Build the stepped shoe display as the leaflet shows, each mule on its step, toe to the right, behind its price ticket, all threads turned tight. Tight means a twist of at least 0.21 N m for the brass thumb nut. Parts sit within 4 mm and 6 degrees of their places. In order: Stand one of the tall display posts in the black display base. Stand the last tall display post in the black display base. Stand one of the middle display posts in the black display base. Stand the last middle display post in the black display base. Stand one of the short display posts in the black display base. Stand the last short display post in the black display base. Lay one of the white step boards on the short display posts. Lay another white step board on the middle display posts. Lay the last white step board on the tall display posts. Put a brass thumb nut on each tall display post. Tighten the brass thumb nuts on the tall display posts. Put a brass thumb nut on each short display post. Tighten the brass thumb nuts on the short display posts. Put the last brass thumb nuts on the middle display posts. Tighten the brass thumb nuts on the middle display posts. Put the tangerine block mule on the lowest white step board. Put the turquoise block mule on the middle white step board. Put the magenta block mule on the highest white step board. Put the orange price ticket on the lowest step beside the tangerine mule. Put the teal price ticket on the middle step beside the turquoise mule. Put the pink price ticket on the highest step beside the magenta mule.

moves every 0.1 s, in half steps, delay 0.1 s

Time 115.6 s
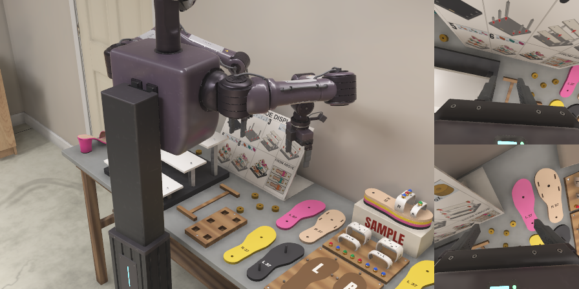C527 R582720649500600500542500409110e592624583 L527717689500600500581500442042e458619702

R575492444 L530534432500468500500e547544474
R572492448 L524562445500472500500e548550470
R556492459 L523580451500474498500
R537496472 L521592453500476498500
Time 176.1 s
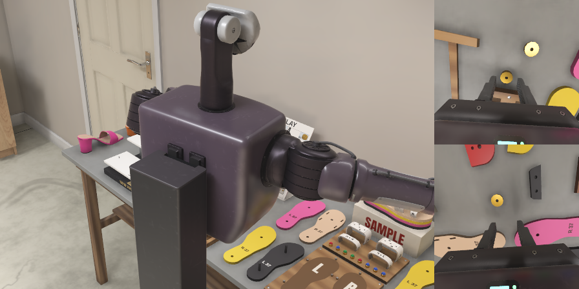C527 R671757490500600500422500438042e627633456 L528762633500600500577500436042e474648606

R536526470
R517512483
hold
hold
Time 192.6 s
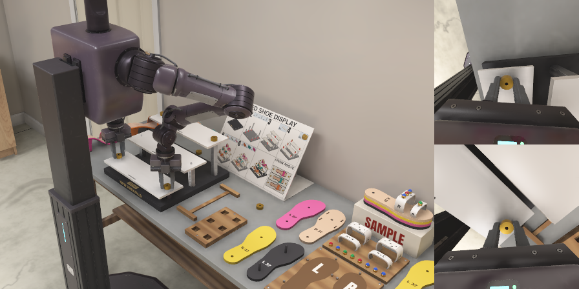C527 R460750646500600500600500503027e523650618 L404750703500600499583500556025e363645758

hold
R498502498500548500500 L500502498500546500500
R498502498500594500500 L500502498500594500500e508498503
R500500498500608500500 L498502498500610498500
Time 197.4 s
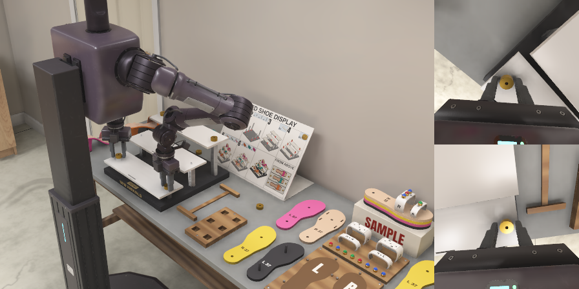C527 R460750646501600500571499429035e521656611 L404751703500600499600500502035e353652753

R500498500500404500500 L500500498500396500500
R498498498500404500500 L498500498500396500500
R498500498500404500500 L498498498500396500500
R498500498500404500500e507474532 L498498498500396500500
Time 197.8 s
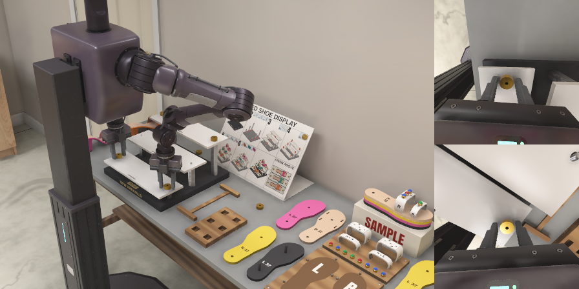C527 R460750646501600500600499494035e523652616 L404751703501600500569500573035e351653752

R500500500500404500500 L500500498500396500500e497508495
R500498500500404500500e503490507 L500500498500398500500
R500498498500404500500e501498496 L498500498500398500500
R499500496500404500500e501502494 L498498498500396500500
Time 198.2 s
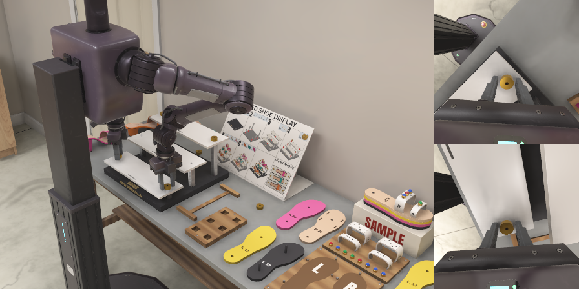C527 R460750646500600501578499563035e523648621 L404751703501600500497500600035e349655750

R498500498500404500500e502498500 L498498498500396500500
R498500498500410500500e501500496 L500500498500402500500
R500498498500444500500 L500500498500440500500
R500500498 L500498498500480500500
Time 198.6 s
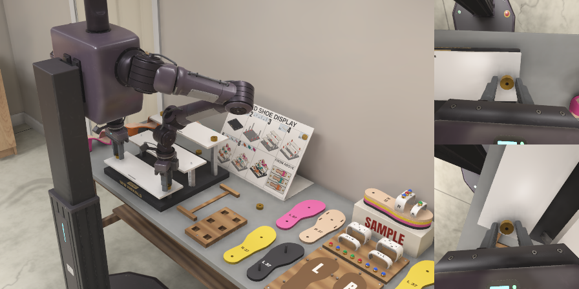C527 R460750646500600501522499598035e523648620 L404751703500600501431500573035e347657748

hold
R498500498500500500480 L498500498500500500479
L498500498
hold
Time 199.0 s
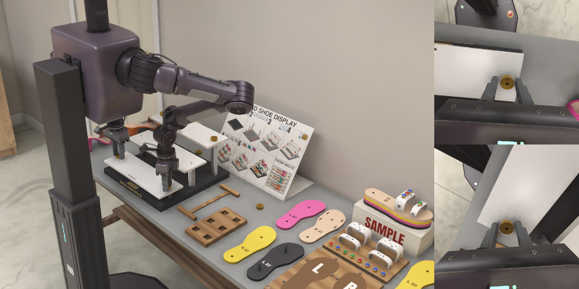C527 R460751646500600501518500598035e523648620 L404751703500600500429500570035e347657748

hold
hold
hold
R500498498500508500500 L500498498500508500500
R500498498500546500500 L500500498500546500500
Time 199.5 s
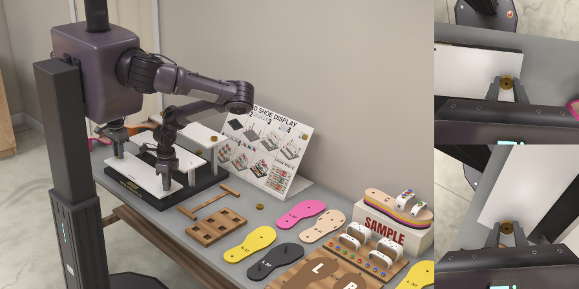C527 R460750646500600500518500598025e523648620 L404751703500600500429500570025e347657748

R498500498500586500500 L500500498500588500500
R498500498500602500500 L500498498500606498500
R498498498500606500500 L500498498500610498500e510486512
R498498498500606500500 L500500498500610500500
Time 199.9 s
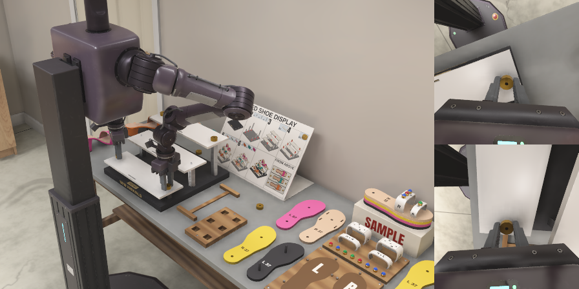C527 R460751646500600500566500575025e523651616 L404751703500600500476500597025e348656749

R498500498500606500500 L500500498500610500500
R498500498500606500500 L501500496500610498500
R499498496500606500500 L501498496500610498500
R499498496500606500500 L501498496500610498500e514490511
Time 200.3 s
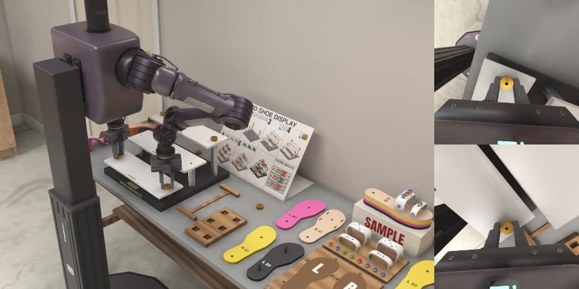C527 R460751646501600500600499504025e521657610 L404751703500600500556500583025e350654751

R499500496500606500500 L501498496500610498500
R498500498500606500500 L501498496500612500500
R496500497500606500500 L501500496500610500500
R496500497500608500500e493512484 L499500496498610498500
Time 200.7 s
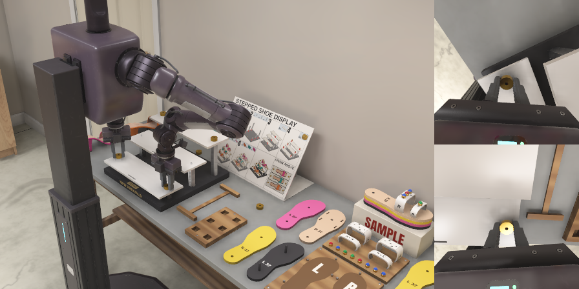C527 R460751646501600500572499431025e519661604 L404751703500600500599500513025e354653753

R496500497502606502500 L499500496498610498500
R496500497500606502500 L499498496500610500500e518490511
R496498497500606502500 L499498496500610500500
R496498497500606502500 L499500496498610500500
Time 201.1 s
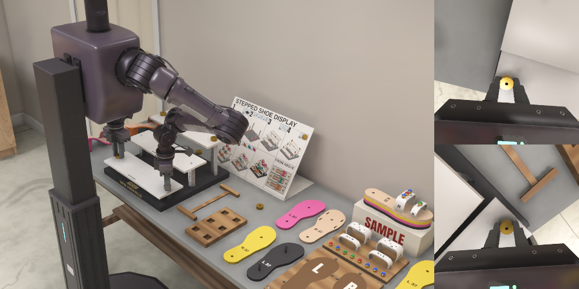C527 R460751646501600500499500400025e516664600 L404751703500600500576500435025e357651755

R496500497500606500500 L499500496498610500500
R496500499500606500500e490510488 L499500496498610500500e521486510
R496498499500606502500 L499500496498610500500
R498498500502606502500e497502493 L499498496498610500500
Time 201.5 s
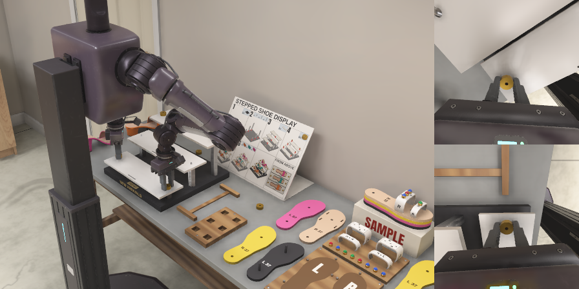C527 R460751646501600499427500432025e514668596 L404751703499600500503500400025e360649757

R498500500502606500500e502498498 L498498498500610500500
R498500500500606500500 L498500498500610500500
R498498500500608500500 L498500498498610500500
R498498500502608500500 L498500498500610502500
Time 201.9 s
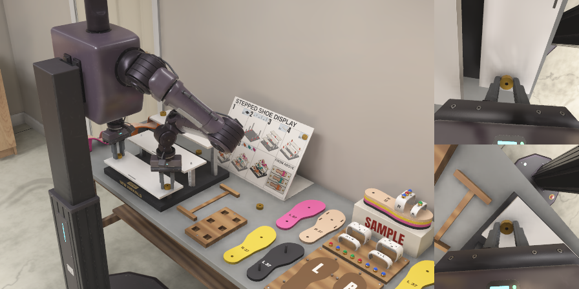C527 R460751646500600499400500506025e513669595 L404751703500600501428500431025e365646758

R498500500502598500500e490506486 L498500498500602500500e531484508
R498498500500560500500 L498500498500564500500
R498498500500522500500
hold
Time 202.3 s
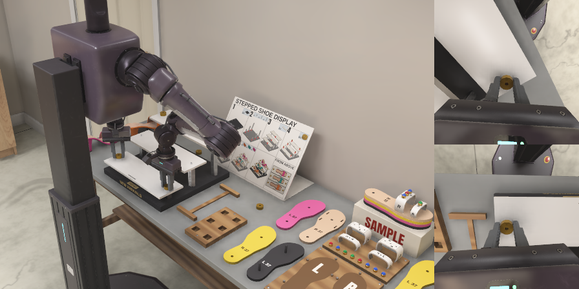C527 R460751646500600500425500566025e510671592 L404751703500600501400500492025e369643760

hold
R498498500500500500510 L498498498500500500510
hold
hold
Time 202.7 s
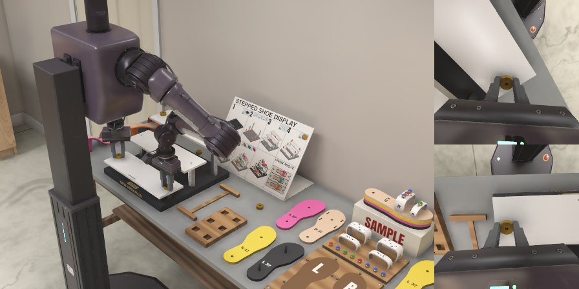C527 R460751646500600499427500568025e510671592 L404751703500600501400500494025e370643760

hold
hold
hold
R501500496502474500500 L500500500500476500500
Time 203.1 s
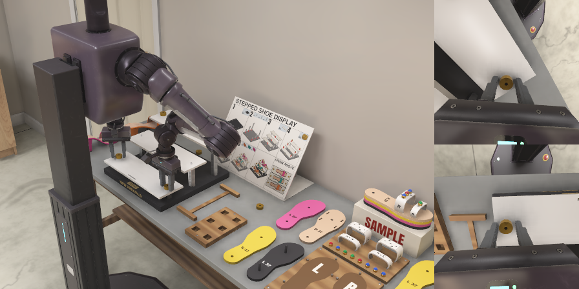C527 R460750646500600500426500568035e510671592 L404751703500600501400500494035e370643760

R500500498500430500500 L500500500500430500500
R498500498500400500500 L498500498498400500500
R498500498500390500500 L498500500500392500500
R500500498500390500500e517484519 L498500500500390500500
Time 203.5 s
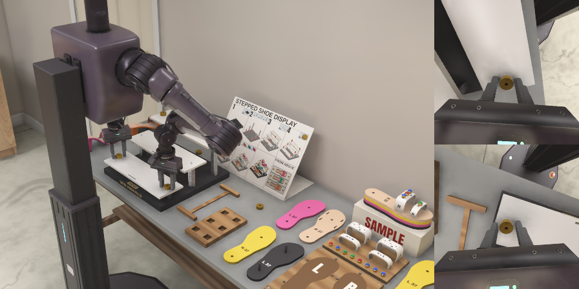C527 R460751646500600500404500529035e512669593 L404751703500600500413500451035e366645759

R498500500500390500500 L498498498500390500500
R498498498500390500500 L500498498500390500500
R500498498500392500500 L500500498500390500500e487508494
R500500498500392500500 L498500498500390500500
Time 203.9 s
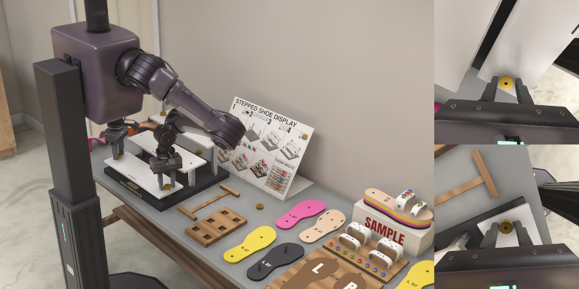C527 R460751646500600499415500448035e515666597 L404751703499600500478499402035e361648757

R500500498500390500500e514482523 L498500498500390500500
R498500500500390500500 L500498498500392500500
R498498500500390500500 L500498498500390500500
R500498498500390500500 L498500498500390500500
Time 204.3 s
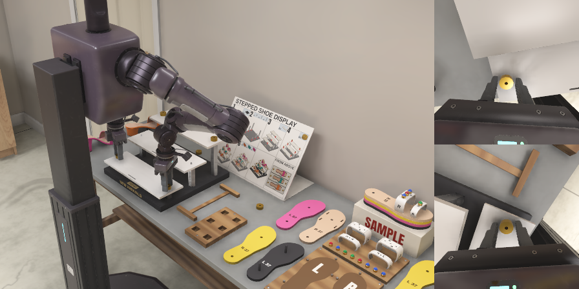C527 R460751646500600499481499402035e517663602 L404751703500600499558499418035e357650755

R500500498500390500500 L498500498500390500500
R498500498500390500500e512478524 L500498500502390500500e492508497
R498498500500390500500 L500498500502390500500
R500498500500390500500 L500500498500392500500
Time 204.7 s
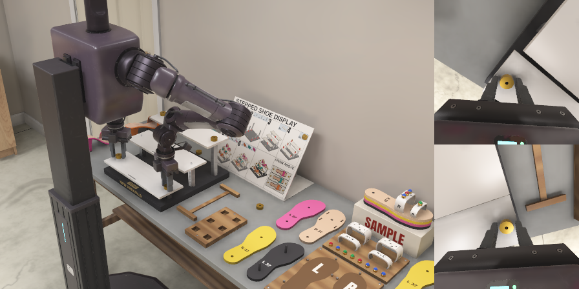C527 R460751646501600500561499421035e520659607 L404751703500600500599500489035e354652753

R498500498500390502500 L498500498500392500500
R498500498500390502500e510474524 L498500498500390500500e493506495
R498498498502390500500 L498498498500390500500
R498498498502392500500 L500498498500390500500
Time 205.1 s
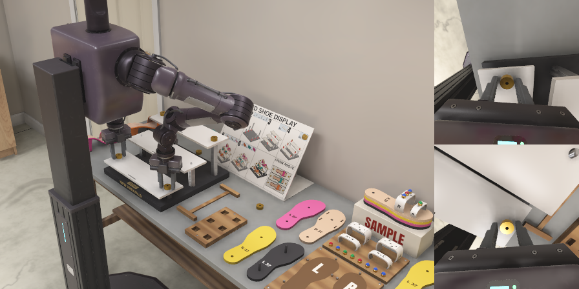C527 R460751646500600500600500492035e522655612 L404751703500600500575500566035e351654752

R498500498500392500500 L500500498500390500500
R500500500500390500500 L498500498500390500500
R500498500500390500500 L498500498500390500500e495506495
R500498498500390500500e503484519 L500498500500390500500
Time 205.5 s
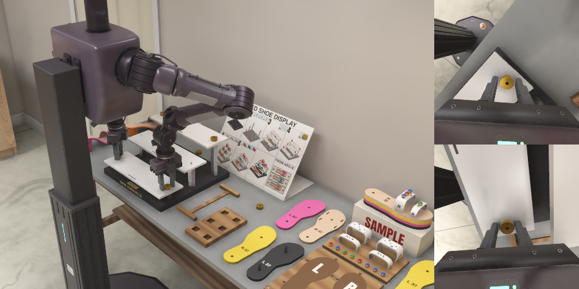C527 R460751646500600501573500569035e523649618 L404751703500600500501500600035e349656749

R500500498500390500500 L500498500500390500500
R499500496500416500500 L498498498500416500500
R498498498500460500500 L498500498500460500500
hold
